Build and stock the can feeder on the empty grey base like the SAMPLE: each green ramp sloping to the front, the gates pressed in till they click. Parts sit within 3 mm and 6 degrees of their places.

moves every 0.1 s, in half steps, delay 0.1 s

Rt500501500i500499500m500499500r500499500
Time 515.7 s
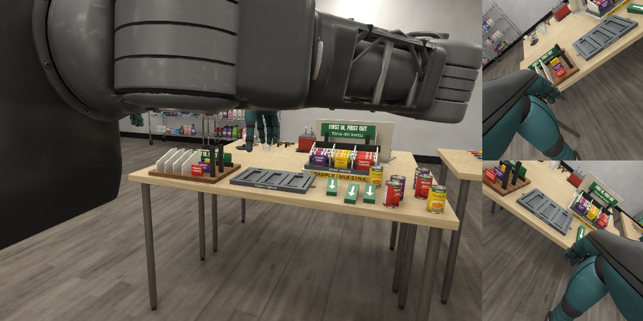C514 R511537448500600500539500592096t515488623i521606624m504606625r487607622e561499356 L415532488500600499461499408096t515512623i521394624m504394625r487393622e333522426

R503504497499506503500t500512501i500488501m500488500r500488500
R510508492499516509500t500512501i500486501
R514512486497526514500t500514501i500487500m500488500r500489500
R517514483497534519500t500513500i500488500m500488500r500488500
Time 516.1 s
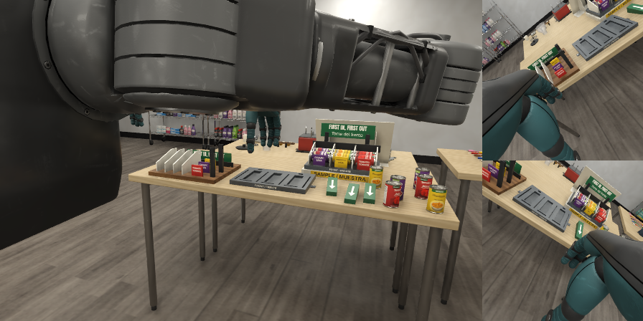C514 R512538447496600500545502589080t515499624i521593625m504595625r488595622e561499355 L415532488500600499461499408096t515512623i521394624m504394625r487393622e333522427

R517516483497536519500t500511500i500495500m500488500r500488500
R519518482497536520500t500505500i500495500m500495500r500496500
R518518480495536519500t500499500i500499500r500496500
R518518480495536519500t500510500i500493500m500498500
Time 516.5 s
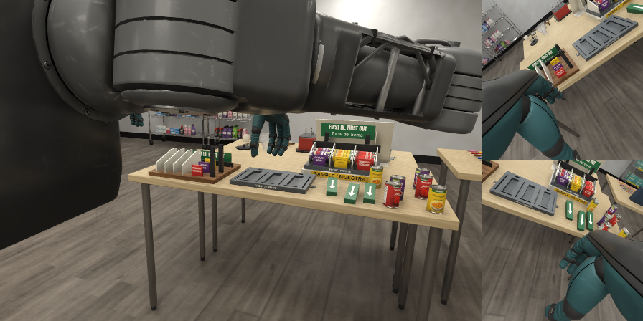C514 R515541443483599500564511576058t515510624i521584625m504584625r488585622e562501352 L415532488500600499461499408096t515512623i521394624m504394625r487393622e333522426

R519516482497536519500t500500499i500499500m500499500
R519516482497536519500t501514498i500492499m500495499
R518518480495536521500t500497500i500501500m500498500
R518518480495536521500
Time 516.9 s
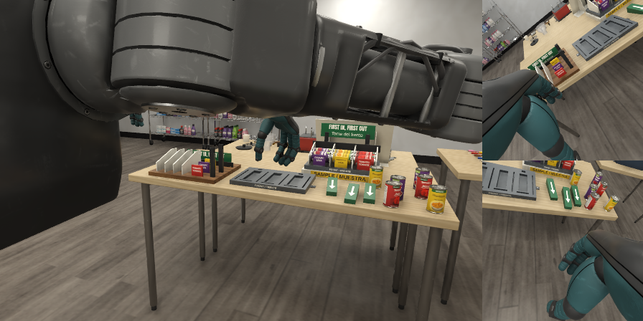C514 R519545439468595504580525554045t516519624i521578625m504581625r488582622e564504348 L415532488500600499461499408096t515512623i521394624m504394625r487393622e333522426

R518518480497536519500
R518518480497536519500
R516518481497534519500
R518518480495534519500
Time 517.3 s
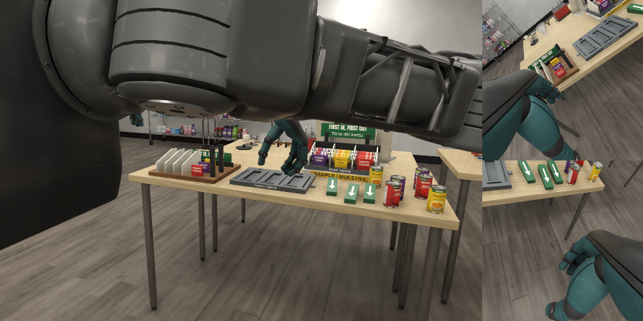C514 R522548436459591510587536535054t515512624i521581625m504581625r488582622e565506344 L415532488500600499461499408096t515512623i521394624m504394625r487393622e333522426

R518518480495536519500
R518518480497536520500
R515518479497536519500
R515518477497536519500
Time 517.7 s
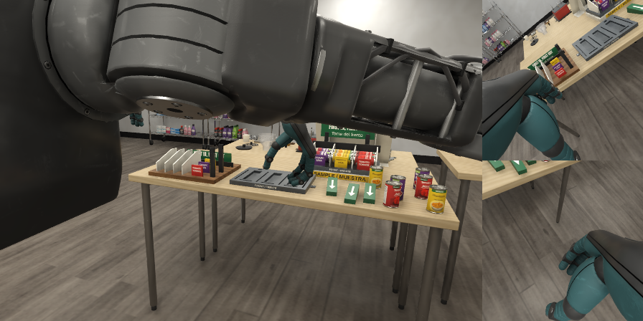C514 R525552431450584520586549510054t515512624i521581625m504581625r488582622e567508338 L415532488500600499461499408096t515512623i521394624m504394625r487393622e333522426

R515516479495536519500
R518518480495536519500
R518518480495536519500
R515518479496536517500
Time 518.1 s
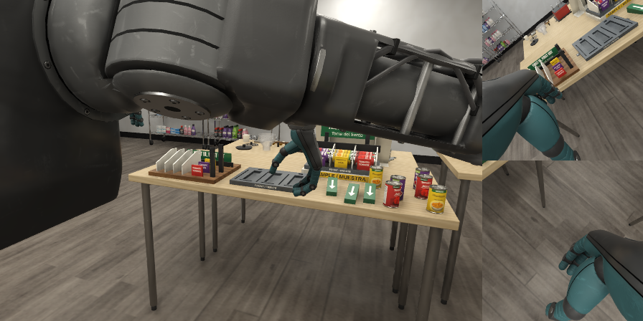C514 R528554428446579529580559490054t515512624i521581625m504581625r488582622e567509334 L415532488500600499461499408096t515512623i521394624m504394625r487393622e333522426

R515518479496536517500
R514518480494536517500
R515518479494538517500
R515518479494538517500
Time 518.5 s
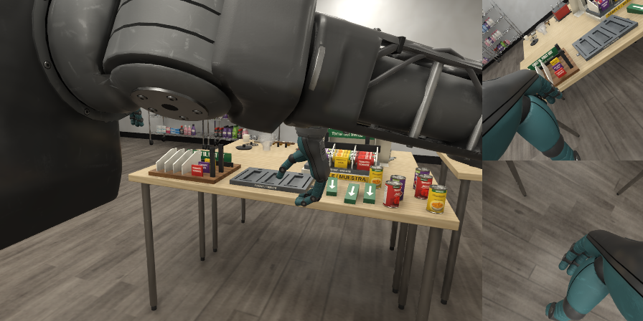C514 R531558424445573541567567469054t515512624i521581625m504581625r488582622e568510328 L415532488500600499461499408096t515512623i521394624m504394625r487393622e333522426

R515518479493536516500
R514518480493536516500
R514516480493536516500
R514516480493538516500
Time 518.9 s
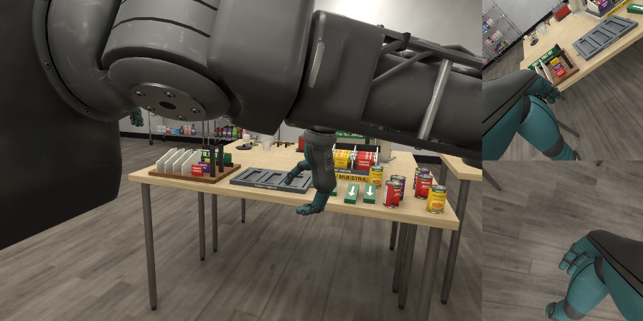C514 R534561421450569552549572451054t515512624i521581625m504581625r488582622e569510323 L415532488500600499461499408096t515512623i521394624m504394625r487393622e333522426

R514516480493538516500
R514518480493536516500
R514516480492536514500
R514516480491536514500
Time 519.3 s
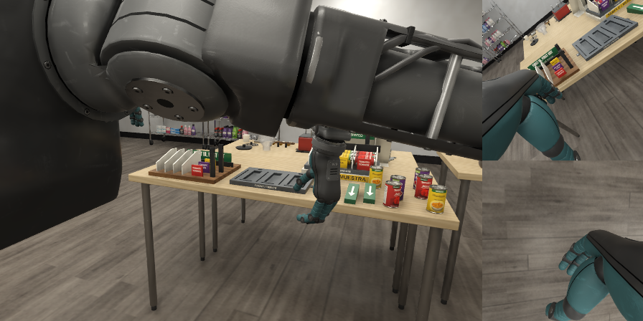C514 R537564417457567560526574438054t515512624i521581625m504581625r488582622e569509318 L415532488500600499461499408096t515512623i521394624m504394625r487393622e333522426

R509512486494528511500
R506508493496514506500
hold
R498500501
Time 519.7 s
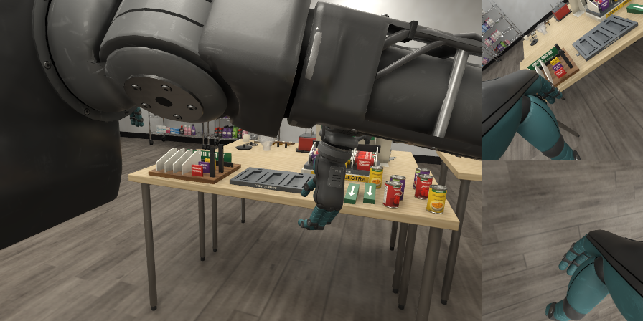C514 R539566414463567564511572432054t515512624i521581625m504581625r488582622e569509314 L415532488500600499461499408096t515512623i521394624m504394625r487393622e333522426

hold
R501500497500504500500
R505506491496516506500
R509512486494528511500
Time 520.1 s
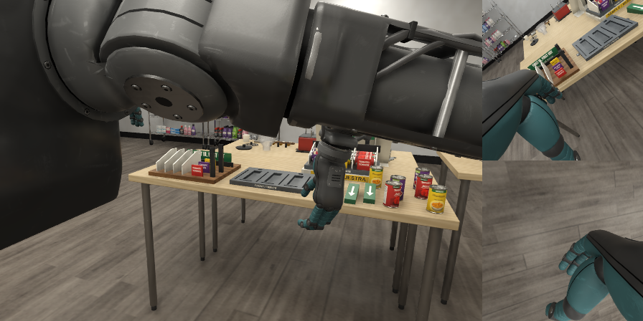C514 R539566414464567565510572431054t515512624i521581625m504581625r488582622e569509314 L415532488500600499461499408096t515512623i521394624m504394625r487393622e333522426

R512516482491536514500
R514516482491538514500
R512516482488538513500
R512516482488538513500
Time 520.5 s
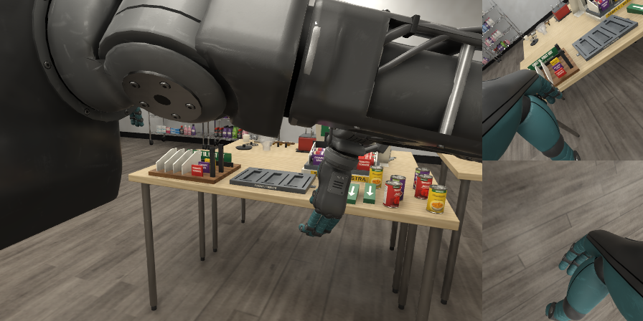C514 R542570410475569568483566427054t515512624i521581625m504581625r488582622e569508310 L415532488500600499461499408096t515512623i521394624m504394625r487393622e333522427

R512516482490536513500
R512516480490536513500
R512514482488536513500
R512514482486538514500
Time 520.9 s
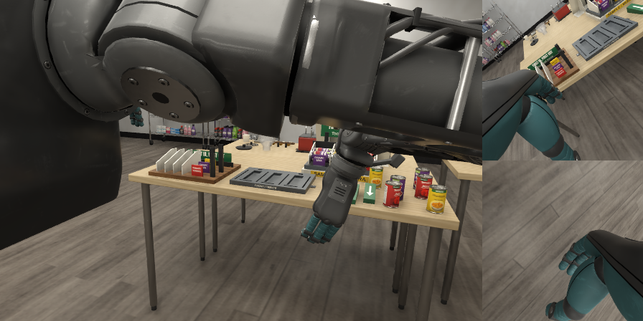C514 R544573407485572568462560429054t515512624i521581625m504581625r488582622e569507308 L415532488500600499461499408096t515512623i521394624m504394625r487393622e333522426

R513514484488538513500
R513514484488536513500
R512516482487536511500
R513516484485536512500
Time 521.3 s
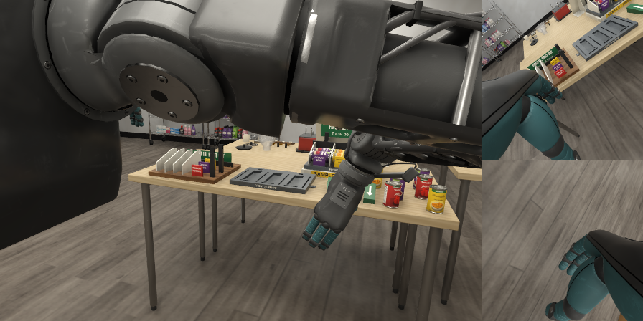C514 R547576404495576564439549438054t515512624i521581625m504581625r488582622e569506305 L415532488500600499461499408096t515512623i521394624m504394625r487393622e333522426

R511514485485536512500
R513514484486536514500
R513514484485536512500
R513516484485536512500
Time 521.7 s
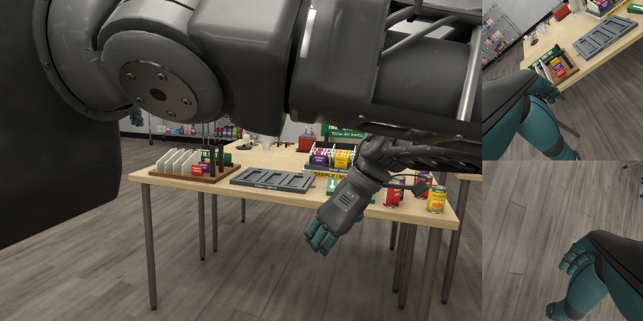C514 R550579400504582556421537451054t515512624i521581625m504581625r488582622e569506304 L415532488500600499461499408096t515512623i521394624m504394625r487393622e333522426

R512514487485536512500
R513514484485536512500
R513514484485536512500
R513514484485536512500
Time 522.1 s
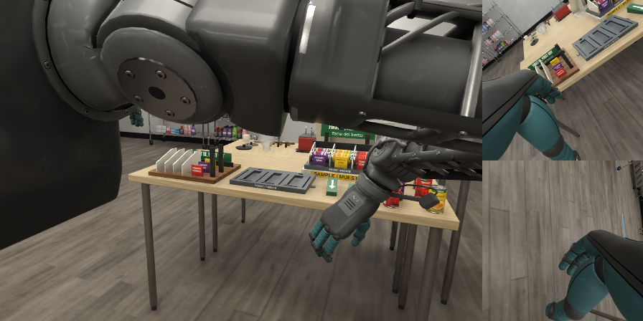C514 R553582396511589544407525472054t515512624i521581625m504581625r488582622e569505302 L415532488500600499461499408096t515512623i521394624m504394625r487393622e333522427

R514514486485536512500
R516514485485536512500
R514516486485536512500
R513516484485536512500
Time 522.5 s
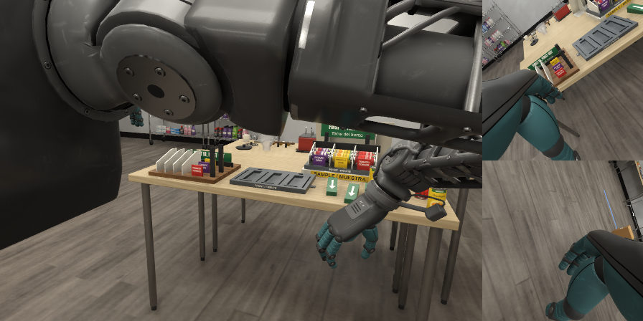C514 R556585393512593534402516492054t515512624i521581625m504581625r488582622e569505301 L415532488500600499461499408096t515512623i521394624m504394625r487393622e333522426

R514516486485536512500
R516514485486536514500
R516514485486536514500
R516514485485536512500
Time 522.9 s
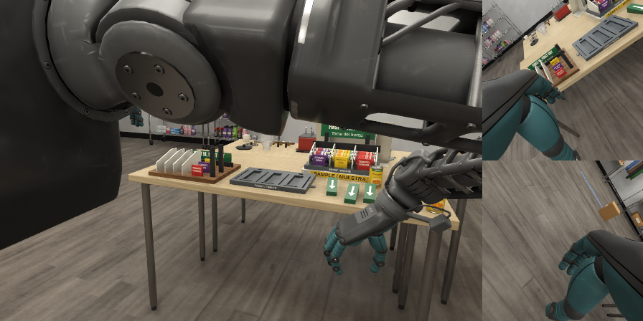C514 R558588390511597521401507516054t515512624i521581625m504581625r488582622e569504299 L415532488500600499461499408096t515512623i521394624m504394625r487393622e333522426

R514516486485534512500
R516514485485534512500
R516514485485536512500
R516514485485534512500
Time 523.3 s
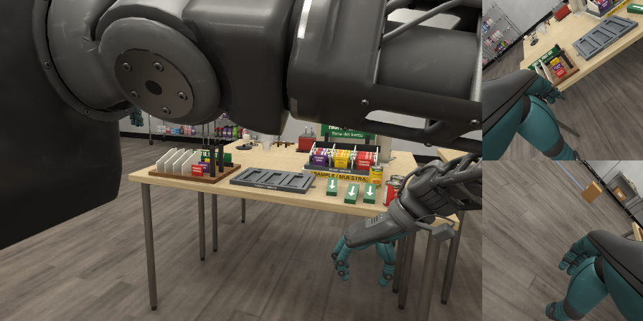C514 R561591387506599509408502538054t515512624i521581625m504581625r488582622e568504298 L415532488500600499461499408096t515512623i521394624m504394625r487393622e333522426

R513514489487530511500
R512510491490524508500
R507506495
R501502497498504501500
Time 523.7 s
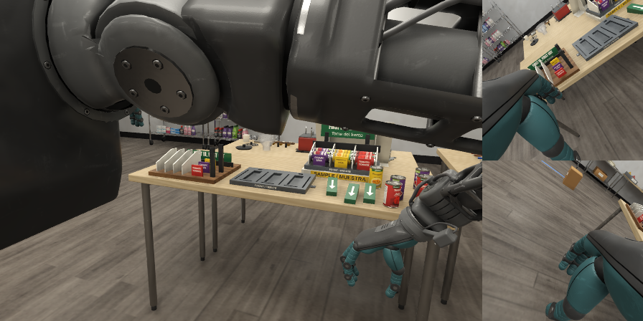C514 R563594384500600500417500556054t515512624i521581625m504581625r488582622e568504298 L415532488500600499461499408096t515512623i521394624m504394625r487393622e333522426

hold
hold
hold
R502494499e502490506 L500494500
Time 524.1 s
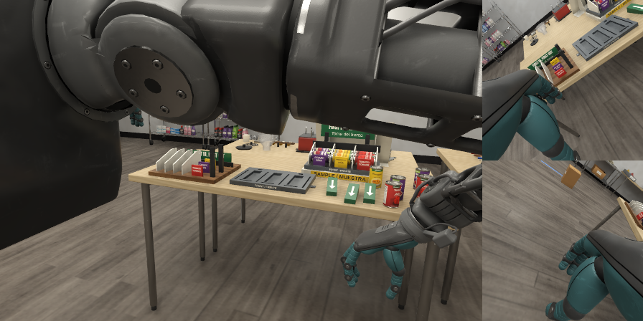C514 R563594384500600500417500556054t515512624i521581625m504581625r488582622e568504297 L415532488500600499461499408096t515512623i521394624m504394625r487393622e333522426

R500482500e501476504 L500482500e500482500
R501466502e501464502 L500466500e500466500
R500462500e500462500 L500462500e500462500
R500472500e500470500 L500470500e500470500
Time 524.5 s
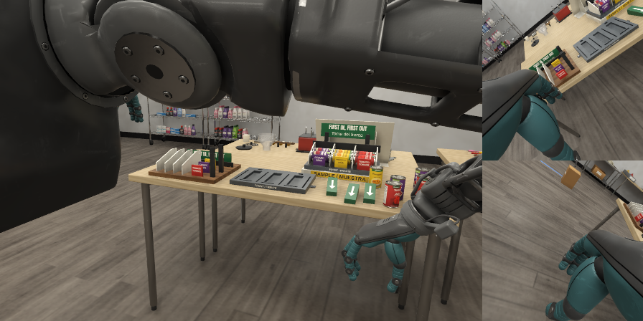C514 R563589384500600500417500556054t515512624i521581625m504581625r488582622e568500298 L415527488500600500461499408096t515512623i521394624m504394625r487393622e333519427

Le500486500
hold
R499500498
hold
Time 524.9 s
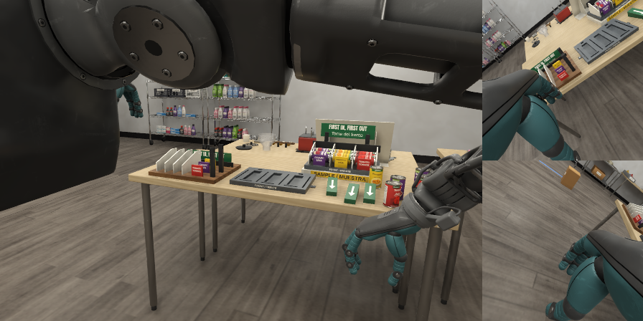C514 R563587384500600500417500556054t515512624i521581625m504581625r488582622e568496298 L415525488499600499461499408096t515512623i521394624m504394625r487393622e333515427

hold
hold
B502500500
B508500501
B516500503
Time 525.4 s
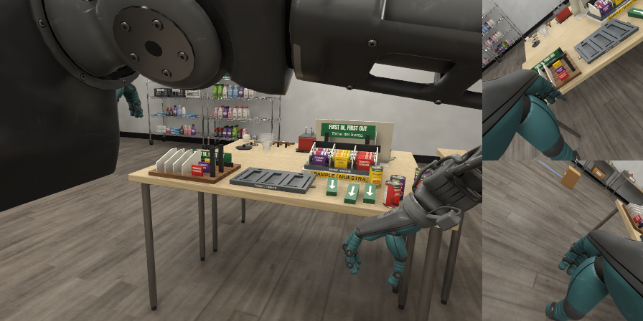C514 R563587384500600500417500556054t515512624i521581625m504581625r488582622e568496298 L415525489499600499461499408096t515512623i521394624m504394625r487393622e333515427

B525500505
B533500506
B540500507
B547499508
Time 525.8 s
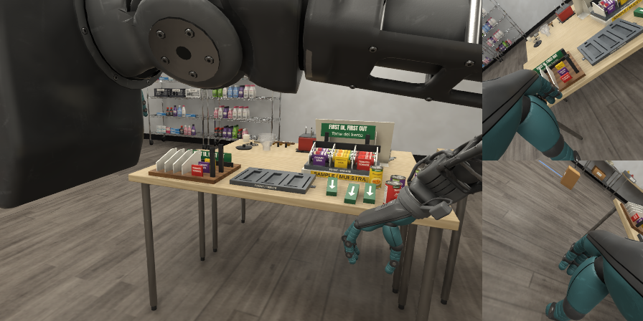C514 R567587395500600500416500555054t515512624i521581625m504581625r488582622e572496307 L417525498500600499462499407096t515512623i521394624m504394625r487393622e336515434

B553499510
B559499511
B564498511
B568497512
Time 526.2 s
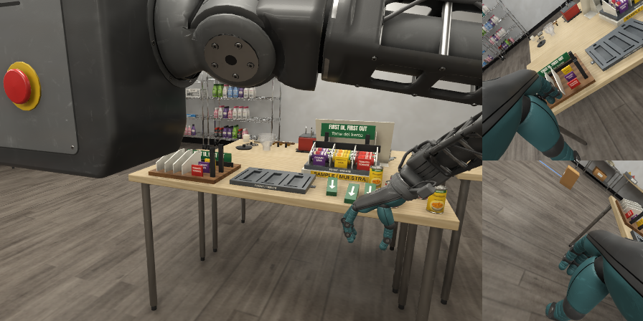C514 R573587419500600500415500553054t515512624i521581625m504581625r488582622e581496330 L421524518500600499465499406096t515512623i521394624m504394625r487393622e341515450

B572497513
B575497514
B577495513
B578494514
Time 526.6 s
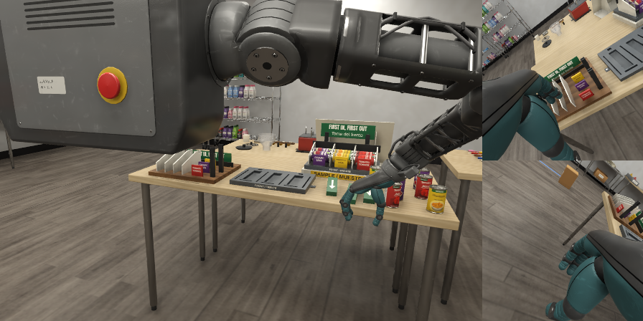C514 R582587451500600500413500550054t515512624i521581625m504581625r488582622e592496361 L426524544500600499468499405096t515512623i521394624m504394625r487393622e349515473

B578494514
B577493514
B575492513
B573492513
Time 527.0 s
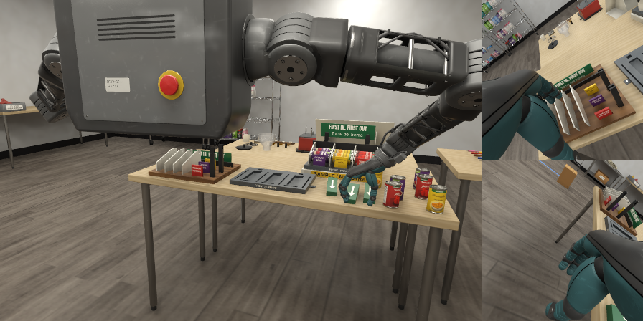C514 R593587489500600500411500546054t515512624i521581625m504581625r488582622e608496404 L433524575500600500472499404096t515512623i521394624m504394625r487393622e360515503

B570492513
B566491512
B561491511
B555492510
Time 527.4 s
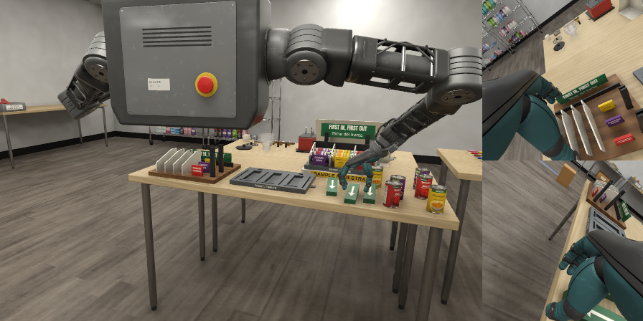C514 R600587515500600500410500543054t515512624i521581625m504581625r488582622e617496427 L438524596500600500475499403096t515512623i521394624m504394625r487393622e365515520

B549493509
B542493507
B535494506
B528495505
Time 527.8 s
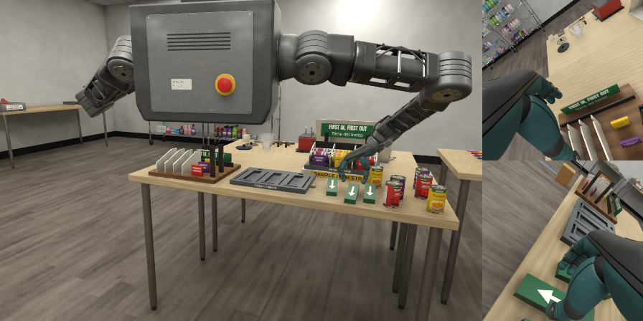C514 R606587536500600500409500541054t515512624i521581625m504581625r488582622e625496450 L441524613500600500478499403096t515512623i521394624m504394625r487393622e371515536

B520497504
B512498502
hold
hold
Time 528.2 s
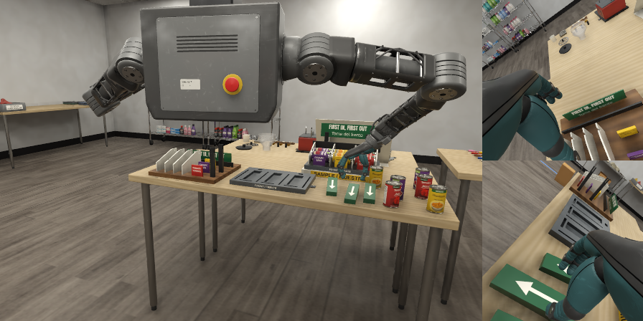C514 R608587544500600500408500540054t515512624i521581625m504581625r488582622e628496460 L443524620500600499479499402096t515512623i521394624m504394625r487393622e374515543

R500500498
hold
hold
hold
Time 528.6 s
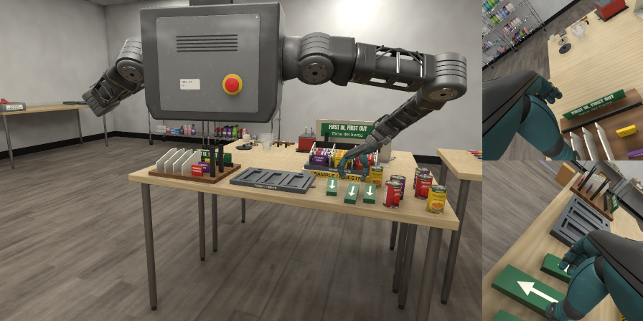C514 R608587543500600500408500540054t515512624i521581625m504581625r488582622e628496459 L443524619500600499478499402096t515512623i521394624m504394625r487393622e374515543

hold
hold
E492512
E474538
E452572
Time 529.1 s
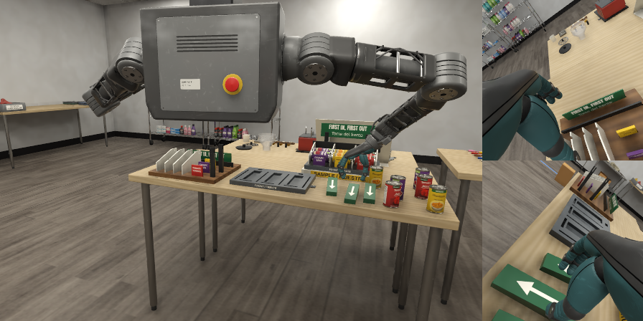C514 R608587543500600500408500540054t515512624i521581625m504581625r488582622e628496460 L443524619500600499478499402096t515512623i521394624m504394625r487393622e374515544

E434599
E428608
E437594
E458563
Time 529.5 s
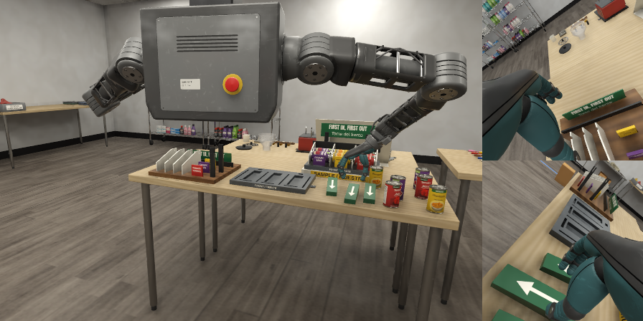C514 R608587543500600500408500540054t515512624i521581625m504581625r488582622e628496460 L443524619500600499478499402096t515512623i521394624m504394625r487393622e374515544

hold
hold
hold
hold
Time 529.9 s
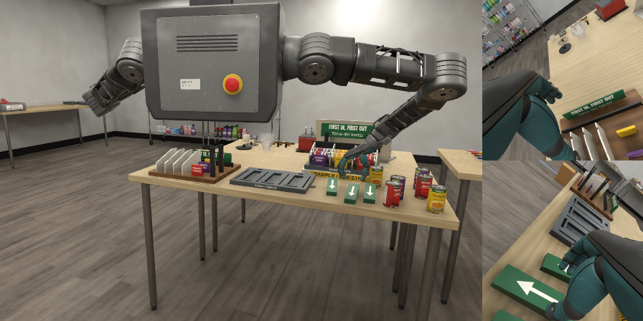C514 R608587543500600500408500540054t515512624i521581625m504581625r488582622e628496460 L443524619500600499478499402096t515512623i521394624m504394625r487393622e374515544

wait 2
R504516502
R505532504500502500500
R505540504
R505534504
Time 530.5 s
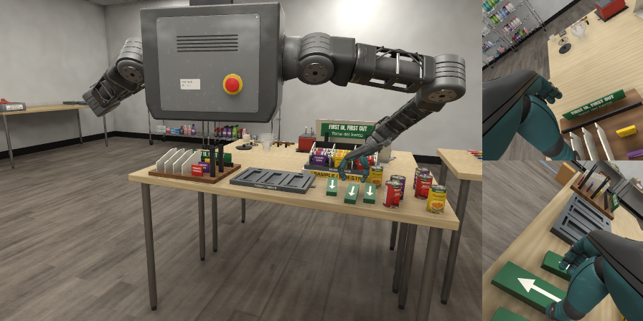C514 R608590544500600500409500541054t515512624i521581625m504581625r488582622e628498461 L443524619500600499478499402096t515512623i521394624m504394625r487393622e374515544

R505522504
hold
hold
hold
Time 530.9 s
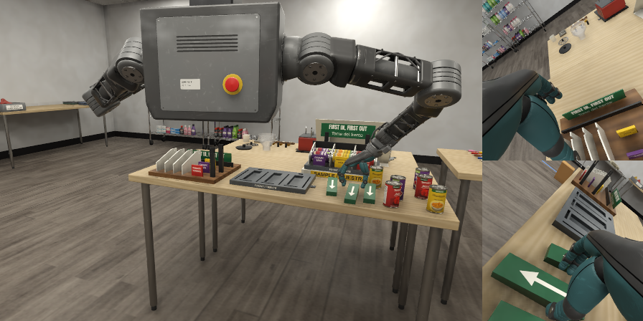C514 R609594544500600500409500541054t515512624i521581625m504581625r488582622e628500463 L443524619500600499478499402096t515512623i521394624m504394625r487393622e374515544

R498520497
R499538494t500506500i500494500m500494500r500494500
R497534495t500504500i500498500m500499500
R499514498t501519497i500490499m500495499r500494500
Rt500504500i500495500m500495500r500495500
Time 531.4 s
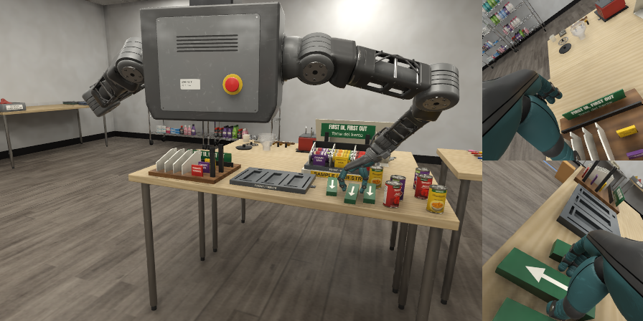C514 R609599544500600500409500541047t515516624i521578625m504578625r488577622e627503464 L443524619500600499478499402096t515512623i521394624m504394625r487393622e374515544

Rt500498500i500495500r500495500
Ri500501500m500496500r500500499
Rt500503500i500498500m500499500r500499500
Rt501522495i500489497m500495498r500497499
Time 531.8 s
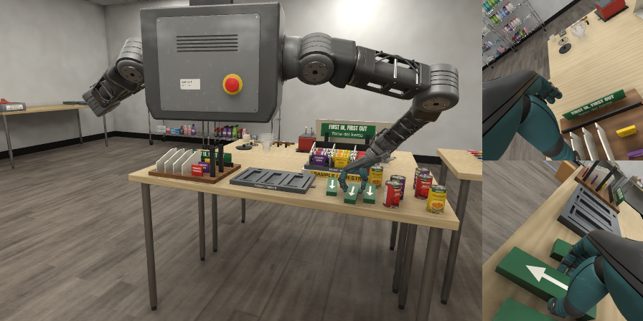C514 R609600544500600500409500541040t515518624i521573625m504573625r488573622e627503464 L443524619500600499478499402096t515512623i521394624m504394625r487393622e374515544

Rt503538487i499478494m500490497r500495499
Rt505544481i499474491m500486495r500493499
R500496500t504542482i499475492
R500480500t504541483i500474492m501486496
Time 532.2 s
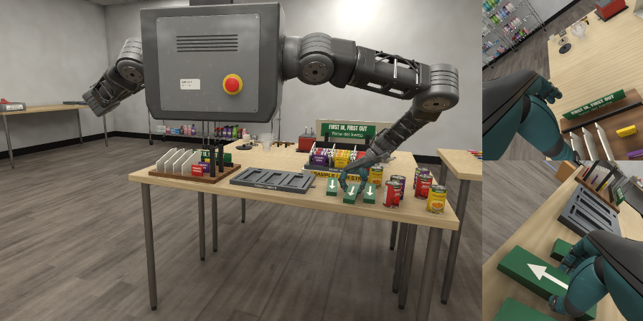C514 R609600544500600500409500541034t516523624i520572625m504572625r487572621e627503464 L443524619500600499478499402096t515512623i521394624m504394625r487393622e374515544

R501464502t502537485i500476493m501488496
R503470501t501533489i500480495m501490497
R503484501t500527492i500484496m500493498r501496499
R500498500t499522494i500486497r501497499
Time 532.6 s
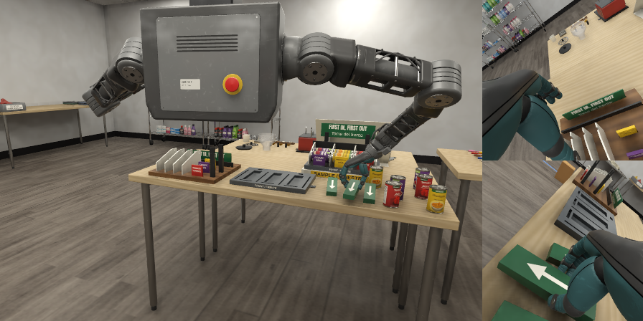C514 R609595544500600500409500541034t517523624i521572625m504571625r487571621e628500462 L443524619500600499478499402096t515512623i521394624m504394625r487393622e374515544

Rt499519496i500489498m500495499r500498500
R500500500t498516496i500490498
R493484504t499515496i500491498m500496499r500498500
R481458512
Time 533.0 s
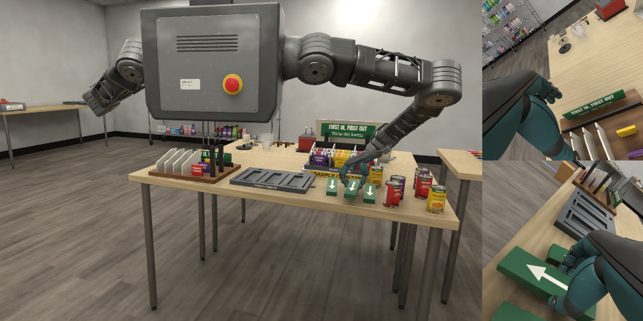C514 R609595544500600500409500541035t515522624i521571625m504572625r487571622e628500462 L443524619500600499478499402096t515512623i521394624m504394625r487393622e374515544

R456450528t500520495i499489497m501494498r501497499
R429466545500498500500t501527492i499485496m501492497r500496499
R407486558500496500500t501531490i499483495m500491497r500495499
R400496563t502532489i500483495
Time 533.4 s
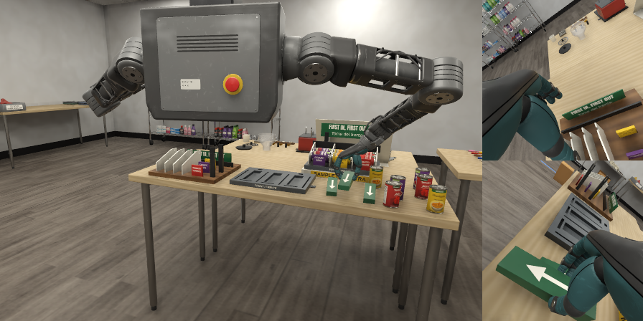C514 R601587548500600500409500541035t515521624i521571625m504571625r488571622e628499463 L443524619500600499478499402096t515512623i521394624m504394625r487393622e374515544

R400498563500498500500t502533489i500482495m500491497
R402498562502498499500t501532490
R402498562502496499500t501530491i500483496m501491498
R402498562t501527492i500485496m501492498
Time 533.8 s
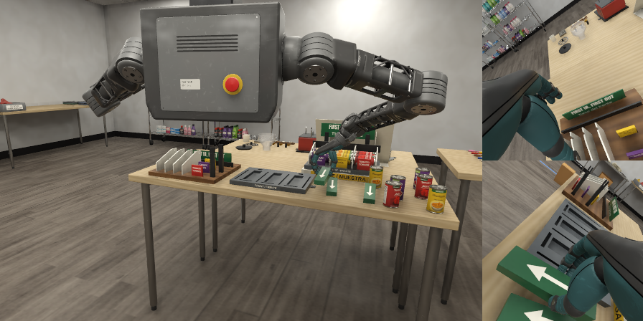C514 R579587562501600501408501539034t515522624i521571625m504571625r487571622e624509478 L443524619500600499478499402096t515512623i521394624m504394625r487393622e374515544

R402498559500498500500t500524493i499486497m500493498r501496499
R402496562500498500500t500522494i499488497m500494498r501497499e466524578
R402498562t500520495i500489497
R402496562502498499500t499518496i500489498m500495499
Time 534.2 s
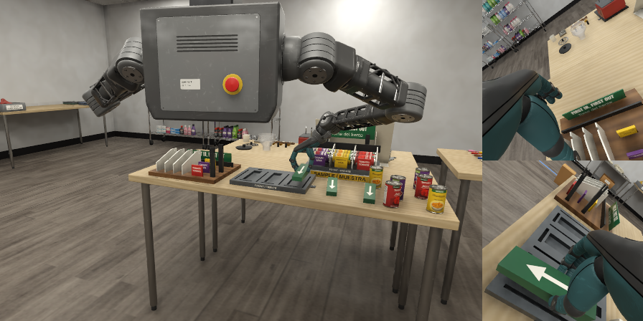C514 R560587575501600500407501537034t515522624i521571625m504571625r488571622e617515493 L443524619500600499478499402096t515512623i521394624m504394625r487393622e374515544

R402498559502498499500r500498499
R402498559502496499500t500521495
R402498562m501494498
R402496562502498499500
